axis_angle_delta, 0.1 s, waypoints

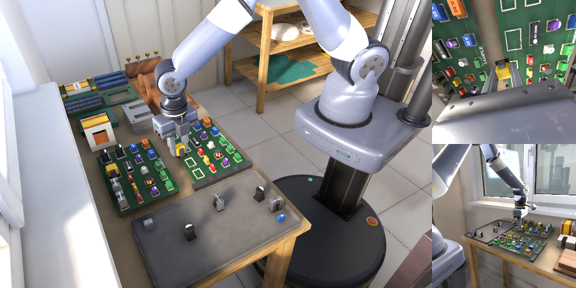R 497 -231 70, 1 0 -100, -100 7 -1, 28. Base. Camera 832 337 655, -48 -58 -66, -76 65 -2

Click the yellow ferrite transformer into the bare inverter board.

position: -3.9 -4.2 -1.9; rotation: -0.04 0.05 -1.00 7.4; gripper: 0.0
base: 0.0 0.1 0.0
